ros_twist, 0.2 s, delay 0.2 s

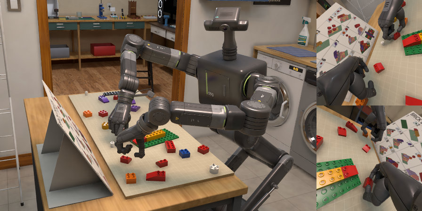R 569 -47 27, 0 0 -100, 77 64 0, 11, tips 17 28 106, 18 65 107, 6 43 73, -10 40 65, -21 39 59. L 648 144 55, 0 0 -100, -57 82 0, 16, tips 17 -25 107, 17 -69 108, 6 -43 74, -10 -40 66, -21 -39 60. Base. Camera 1183 1042 642, -55 -76 -35, -82 57 4

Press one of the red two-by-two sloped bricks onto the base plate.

right_twist: {linear: {x: -0.009, y: 0.004, z: 0.038}, angular: {x: 0.01, y: 0.00, z: -0.15}}
right_gripper: {position: 0.000}
right_thumb: {thumb_x: -0.001, thumb_y: 0.009, thumb_z: 0.000}
right_index: {index_x: 0.000, index_y: -0.011, index_z: -0.001}
right_middle: {middle_x: 0.000, middle_y: 0.000, middle_z: -0.006}
right_ring: {ring_x: 0.000, ring_y: 0.000, ring_z: -0.006}
right_little: {little_x: 0.004, little_y: 0.005, little_z: -0.006}
left_twist: {linear: {x: 0.000, y: 0.000, z: 0.000}, angular: {x: 0.00, y: 0.00, z: 0.00}}
left_gripper: {position: 0.016}
left_thumb: {thumb_x: 0.000, thumb_y: 0.000, thumb_z: 0.000}
left_index: {index_x: 0.000, index_y: 0.000, index_z: 0.000}
left_middle: {middle_x: 0.000, middle_y: 0.000, middle_z: 0.000}
left_ring: {ring_x: 0.000, ring_y: 0.000, ring_z: 0.000}
left_little: {little_x: 0.000, little_y: 0.000, little_z: 0.000}
cmd_vel: {linear: {x: 0.000, y: 0.000}, angular: {z: 0.00}}
